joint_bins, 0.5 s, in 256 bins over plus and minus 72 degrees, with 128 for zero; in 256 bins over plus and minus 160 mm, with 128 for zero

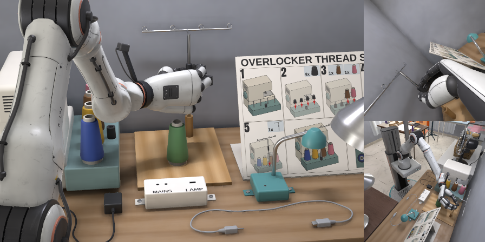R joints -5 36 102 70 -62 67, 867 -68 188, 98 5 -17, 5 -100 1, 11, tips 22 51 176, 33 82 178, 9 83 177, -14 57 91, -30 56 82. Torso joints 470. Base. Camera -580 -394 746, 88 21 -43, 23 -97 -1

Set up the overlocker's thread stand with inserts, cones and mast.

128 119 128 132 134 117 0 128 129 128 128 127 128 128 128 128 128 129 122 128 130 123 128 128 128 128
